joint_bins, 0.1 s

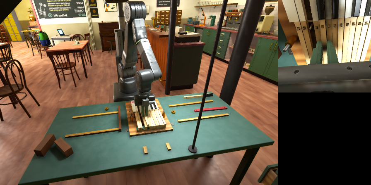R joints -17 32 104 -2 39 19, 480 56 809, 8 0 -100, 0 100 0, 9. Torso joints 355. Base. Camera 1131 -67 1323, -86 13 -49, 16 99 -3

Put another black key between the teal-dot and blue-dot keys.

128 128 128 128 128 128 56 128 128 128 128
